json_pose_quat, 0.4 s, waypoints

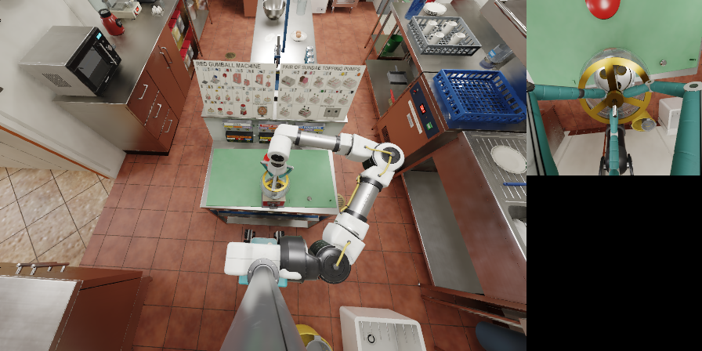R 376 -43 1190, -1 -1 -100, -61 -79 1, 34, tips 0 -23 168, 21 12 168, -21 11 167. Base. Camera 35 -3 2026, 40 3 -92, 6 -100 0
{"arm": {"position": [0.376, -0.043, 1.190], "rotation": [0.004, 0.947, -0.322, -0.002], "gripper": 0.034, "thumb": [0.000, -0.023, 0.168], "index": [0.021, 0.012, 0.168], "middle": [-0.021, 0.011, 0.167]}, "base": [0.000, 0.000, 0.000]}

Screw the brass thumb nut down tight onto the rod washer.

{"arm": {"position": [0.374, -0.043, 1.190], "rotation": [0.004, 0.970, 0.243, 0.000], "index": [0.021, 0.012, 0.167]}}
